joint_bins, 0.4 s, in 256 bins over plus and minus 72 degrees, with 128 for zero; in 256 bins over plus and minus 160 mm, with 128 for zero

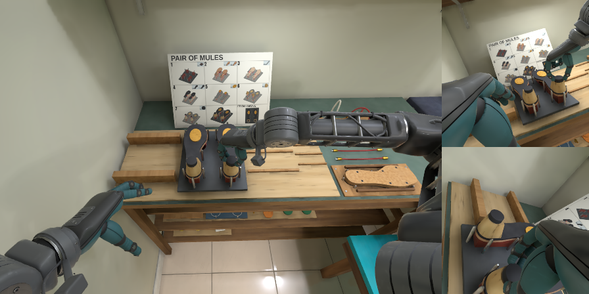R joints 114 95 -118 134 61 -57 41, 442 -344 1019, 3 1 -100, 99 11 3, 25, tips 15 26 124, 24 65 125, 6 68 126, -10 43 56. L joints 36 7 -28 120 50 -93 20, 437 -51 1107, -14 -39 -91, -70 69 -18, 96, tips 15 12 123, 21 -106 124, 4 -106 125, -13 -107 122. Torso joints 362. Head -46 50. Camera 213 -56 1522, 44 -46 -77, -72 -69 0

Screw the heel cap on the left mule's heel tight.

121 100 132 129 112 77 220 27 128 128 128 128 128 128 128 128 128 128 128 128 128 128 128 128 128 128 128 255 128 128 128 128 128 128 128 128 128 128 128 128 128 128 128
